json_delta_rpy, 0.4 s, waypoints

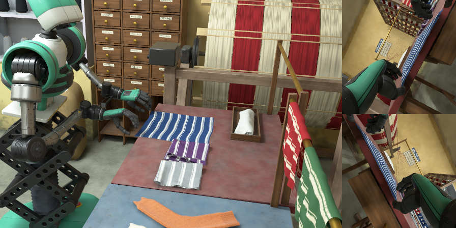R 410 -47 819, 66 -31 -68, 75 30 59, 30, tips 15 25 124, 21 69 125, 4 69 125, -13 70 121, -28 71 109. L 444 192 820, 72 12 -69, -64 50 -58, 29, tips 15 -25 124, 21 -69 125, 4 -69 125, -12 -70 121, -27 -71 109. Base. Camera 626 -1509 1513, -3 92 -39, 100 5 3

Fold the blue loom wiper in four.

{"right": {"position": {"x": 8.5, "y": -1.6, "z": -5.7}, "rotation": {"roll": 24.9, "pitch": -1.4, "yaw": -9.3}, "thumb": {"thumb_x": 0.1, "thumb_y": -0.2, "thumb_z": 0.0}, "index": {"index_x": 0.0, "index_y": 0.0, "index_z": -0.1}, "middle": {"middle_x": 0.0, "middle_y": -1.0, "middle_z": 0.0}, "ring": {"ring_x": 0.0, "ring_y": 0.1, "ring_z": 0.0}, "little": {"little_x": 0.0, "little_y": 0.2, "little_z": 0.0}}, "left": {"position": {"x": 8.3, "y": -0.9, "z": -5.8}, "rotation": {"roll": -24.4, "pitch": 5.6, "yaw": 7.9}, "thumb": {"thumb_x": 0.2, "thumb_y": -0.4, "thumb_z": 0.2}, "index": {"index_x": 0.0, "index_y": -0.1, "index_z": 0.0}, "middle": {"middle_x": 0.0, "middle_y": -0.1, "middle_z": 0.0}, "ring": {"ring_x": 0.0, "ring_y": -0.1, "ring_z": 0.0}, "little": {"little_x": 0.0, "little_y": -0.2, "little_z": 0.0}}}
